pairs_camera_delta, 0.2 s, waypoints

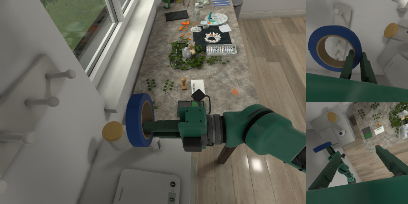R 24 -261 306, 14 59 79, 30 -79 54, 104. L -21 66 383, -96 5 27, 24 59 77, 19. Base. Camera 1522, -14 -59 -79

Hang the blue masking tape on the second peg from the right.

R: position x=+0 y=+0 z=+0 | L: position x=+1 y=+0 z=+0 rotation rx=+0.0 ry=+0.0 rz=+0.0 grip=-9 | base forward=+7 left=+46 turn_left=-1.2
